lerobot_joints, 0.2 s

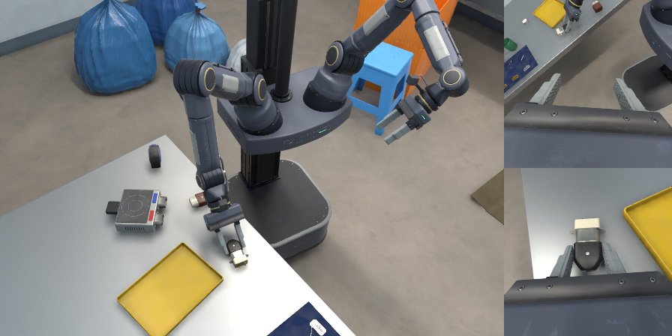R joints 45 35 -3 117 128 30 5, 458 -444 20, 74 -2 -67, -3 -100 -1, 45. L joints -9 27 -2 86 30 76 53, 463 45 297, -16 -73 -67, -83 46 -31, 85. Torso joints 502. Camera 1074 -731 1170, -57 32 -76, 46 89 2
{"right_j1.pos": 45.0, "right_j2.pos": 34.7, "right_j3.pos": -3.0, "right_j4.pos": 116.8, "right_j5.pos": 127.8, "right_j6.pos": 30.3, "right_j7.pos": 4.7, "right_grip.pos": 41, "left_j1.pos": -9.0, "left_j2.pos": 26.6, "left_j3.pos": -1.8, "left_j4.pos": 85.7, "left_j5.pos": 30.0, "left_j6.pos": 76.0, "left_j7.pos": 52.6, "left_grip.pos": 77, "t1.pos": 502.2}

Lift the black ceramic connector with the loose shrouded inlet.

{"right_j1.pos": 45.0, "right_j2.pos": 34.7, "right_j3.pos": -3.0, "right_j4.pos": 116.8, "right_j5.pos": 127.8, "right_j6.pos": 30.1, "right_j7.pos": 4.8, "right_grip.pos": 32, "left_j1.pos": -9.0, "left_j2.pos": 26.6, "left_j3.pos": -1.8, "left_j4.pos": 85.7, "left_j5.pos": 30.0, "left_j6.pos": 76.0, "left_j7.pos": 52.6, "left_grip.pos": 77, "t1.pos": 502.2}
